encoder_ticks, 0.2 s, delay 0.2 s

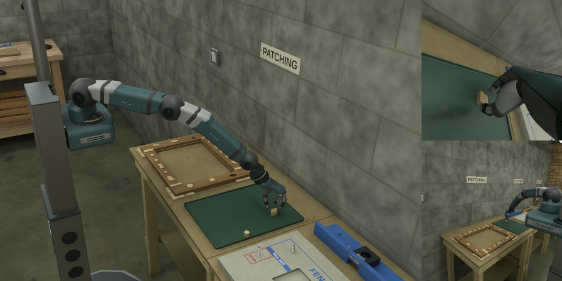R joints 37 90 40 13 -3, 667 -439 43, -2 -2 -100, 82 -57 0, 21, tips 15 22 124, 15 72 125, 7 44 74. Torso joints 862. Base. Camera -216 -1594 1073, 41 79 -46, 89 -45 0
2468,3068,2505,2199,2017,21,15,22,124,15,72,125,7,44,74,862,0,0,2048

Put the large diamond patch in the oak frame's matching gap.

2468,3105,2461,2205,2017,21,15,22,124,15,72,125,7,44,74,862,0,0,2048
